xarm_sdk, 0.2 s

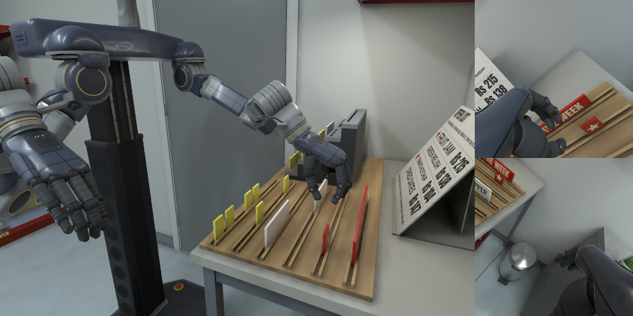R 320 -423 175, 0 0 -100, 100 0 0, 96, tips 15 -12 123, 21 106 124, 4 106 125, -13 107 122, -28 104 102. L 635 -78 125, 8 1 -100, -100 1 -8, 21, tips 15 -29 125, 24 -65 126, 7 -65 126, -10 -40 66, -22 -39 59. Base. Camera 729 -638 378, -46 84 -29, 88 47 -3
right.set_servo_cartesian([320.3, -423.3, 175.2, -179.9, -0.1, 90.0])
right.set_gripper_position(850)
right.move_thumb(15.0, -12.0, 123.1)
right.move_index(21.1, 105.7, 124.2)
right.move_middle(4.0, 106.3, 125.3)
right.move_ring(-12.5, 106.7, 121.6)
right.move_little(-28.1, 104.4, 102.2)
left.set_servo_cartesian([635.1, -77.5, 124.8, -175.3, 0.8, -90.6])
left.set_gripper_position(184)
left.move_thumb(14.5, -29.0, 124.5)
left.move_index(23.9, -65.0, 125.6)
left.move_middle(6.5, -64.5, 125.6)
left.move_ring(-9.6, -40.2, 66.0)
left.move_little(-21.6, -38.7, 59.2)
base.move(0.0, 0.0, 0.0)

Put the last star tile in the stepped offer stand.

right.set_servo_cartesian([320.3, -423.3, 175.3, -179.9, 0.0, 90.0])
left.set_servo_cartesian([645.9, -111.8, 105.8, -175.4, 0.3, -90.5])
left.set_gripper_position(187)
left.move_index(23.9, -65.3, 125.6)
left.move_middle(6.6, -64.4, 125.6)
left.move_ring(-9.6, -40.4, 65.4)
left.move_little(-20.7, -38.6, 59.3)
